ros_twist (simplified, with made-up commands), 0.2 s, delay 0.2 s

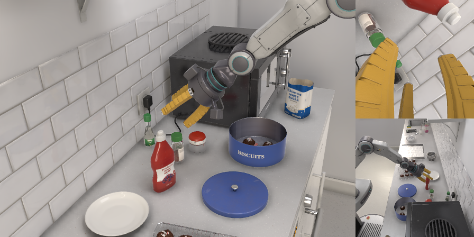R 666 206 193, 70 24 -67, 6 92 38, 68. Camera 85 946 689, 54 -69 -48, -81 -59 -5

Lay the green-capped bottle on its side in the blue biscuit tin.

twist: {linear: {x: 0.128, y: -0.048, z: -0.070}, angular: {x: 0.71, y: 0.11, z: -0.72}}
gripper: {position: 0.068}
